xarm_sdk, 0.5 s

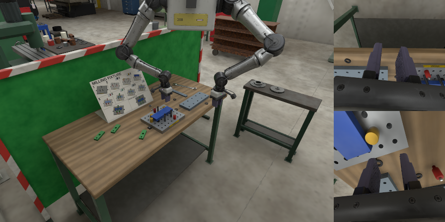R 209 -143 980, 0 1 -100, -69 -72 0, 36. L 321 209 1039, 0 0 -100, 73 -68 0, 27. Base. Camera 1450 66 1739, -81 -13 -57, -16 99 -1
right.set_servo_cartesian([208.7, -143.0, 979.6, -179.7, 0.4, -43.9])
right.set_gripper_position(323)
left.set_servo_cartesian([320.7, 209.2, 1039.4, -179.9, 0.0, 46.9])
left.set_gripper_position(240)
base.move(0.0, 0.0, 0.0)

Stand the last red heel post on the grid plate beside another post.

right.set_servo_cartesian([86.7, -151.1, 973.4, -179.9, -0.2, -58.3])
left.set_servo_cartesian([320.6, 209.3, 1039.5, -179.9, 0.0, 46.9])
base.move(0.1, -0.1, 0.0)
